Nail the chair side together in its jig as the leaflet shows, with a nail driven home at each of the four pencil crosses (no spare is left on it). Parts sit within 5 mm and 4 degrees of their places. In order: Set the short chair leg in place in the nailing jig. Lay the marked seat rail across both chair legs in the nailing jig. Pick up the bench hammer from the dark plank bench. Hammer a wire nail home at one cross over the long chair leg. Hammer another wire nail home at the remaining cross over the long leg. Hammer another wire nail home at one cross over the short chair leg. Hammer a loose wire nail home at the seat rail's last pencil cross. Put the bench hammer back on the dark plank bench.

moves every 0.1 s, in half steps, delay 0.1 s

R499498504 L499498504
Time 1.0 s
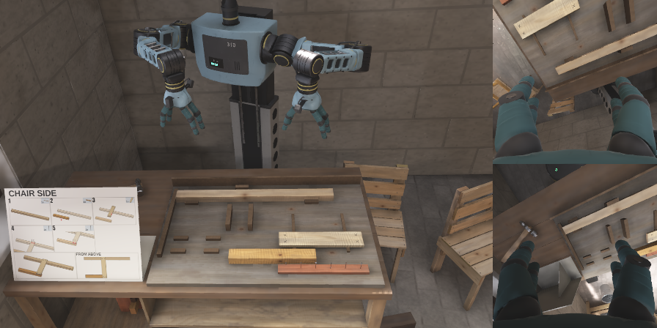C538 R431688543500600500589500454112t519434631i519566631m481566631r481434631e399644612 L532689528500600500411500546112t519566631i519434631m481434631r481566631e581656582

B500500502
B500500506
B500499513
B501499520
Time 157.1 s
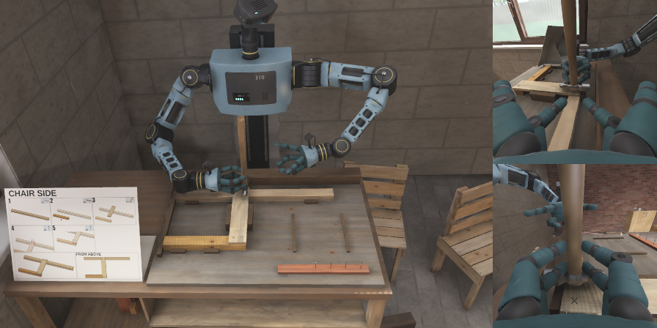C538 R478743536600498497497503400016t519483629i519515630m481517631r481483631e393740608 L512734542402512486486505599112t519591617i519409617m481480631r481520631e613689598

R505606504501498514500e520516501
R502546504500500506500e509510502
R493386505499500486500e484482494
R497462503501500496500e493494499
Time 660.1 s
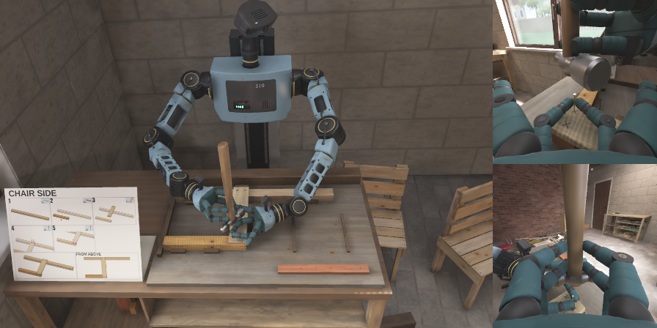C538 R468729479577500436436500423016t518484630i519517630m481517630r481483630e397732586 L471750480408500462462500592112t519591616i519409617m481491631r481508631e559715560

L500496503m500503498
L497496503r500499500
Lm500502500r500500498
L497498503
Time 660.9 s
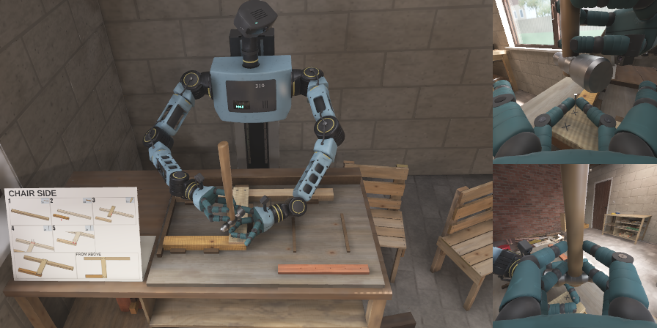C538 R469728479577500436436500423016t518484630i519517630m481517630r481483630e397732586 L470750480408500462462500592112t519591616i519409617m481493631r481509631e558715559

hold
hold
L503498505
hold
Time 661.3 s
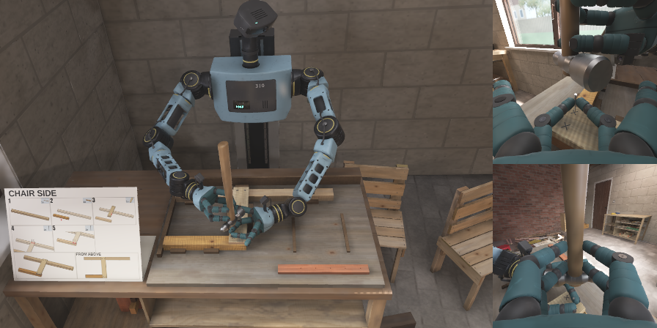C538 R469728479577500436436500423016t518484630i519517630m481517630r481483630e397732586 L470750480408500462462500592112t519591616i519409617m481493631r481509631e558715560

hold
hold
R502498510
R504498514
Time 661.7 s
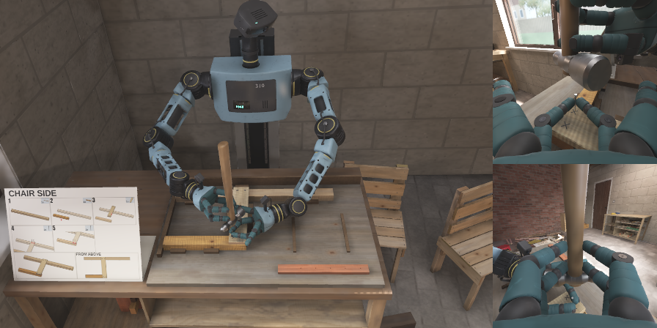C538 R469728479577500436436500423016t518484630i519517630m481517630r481483630e397732586 L470750480408500462462500592112t519591616i519409617m481493631r481509631e558715560

R504498514
R502506510
R500556503
R498592499
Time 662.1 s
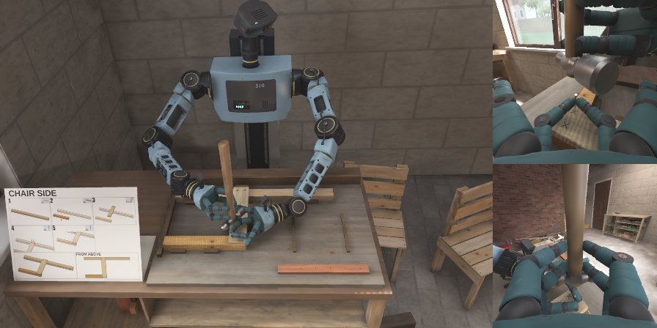C538 R469729481577500436436500423016t518484630i519517630m481517630r481483630e396732587 L470750481408500462462500592112t519591616i519409617m481493631r481509631e558715560

R498534496
R498444496
R497430497e476456485 Lm500499500
R498446499 Lm500498501r500498500
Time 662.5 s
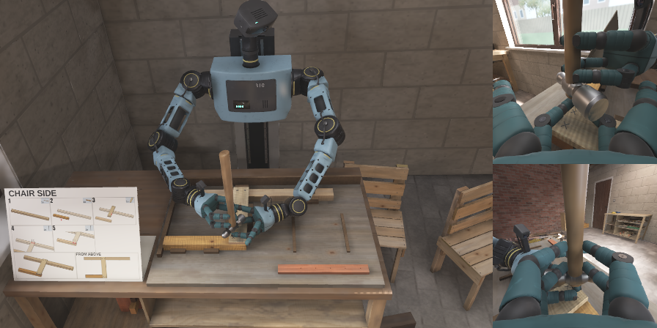C538 R469735480577500436436500423016t518484630i519517630m481517630r481483630e400736587 L470750481408500462462500592112t519591616i519409617m481493631r481509631e558715560

hold
L502496504m500499500r500499500
hold
R500494503
